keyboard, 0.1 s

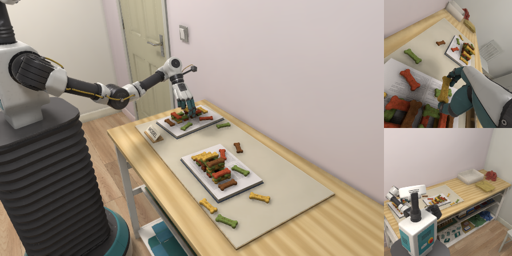R -51 641 1246, 0 100 0, 44 0 -90, 55, tips 16 15 124, 24 92 125, 6 78 124, -10 43 56, -22 42 51. Base. Camera 734, -2 51 86, 100 5 0

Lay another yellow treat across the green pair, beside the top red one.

> x15 B 5 14 -0.4
